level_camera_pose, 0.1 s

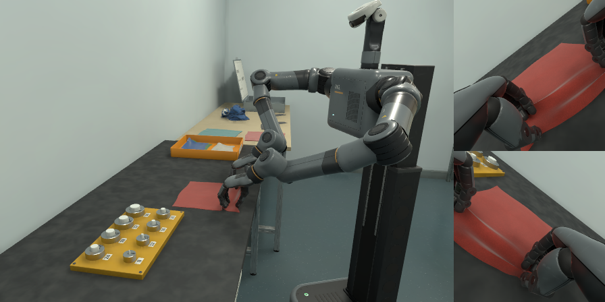R 59 507 1252, -7 100 -6, -99 -6 11, 4, tips 17 37 122, 24 57 125, 6 57 124, -13 56 121. L 28 503 1083, -13 99 11, 96 15 -25, 21, tips 18 -28 124, 25 -64 125, 6 -65 124, -14 -64 121. Base. Camera 523, 0 28 96, 100 -2 0
R515627563493600494401494511004t500500500i500500500m500500500r500500500 L507626521487599511596515475021t500500500i500500500m500500500r500500500 B500500500

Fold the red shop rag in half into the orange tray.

R515628563494600493401494511000t501515495i499490496m500495498r500496500 L506627520487598511596516476025t498501500i500499500m500499500r500499500
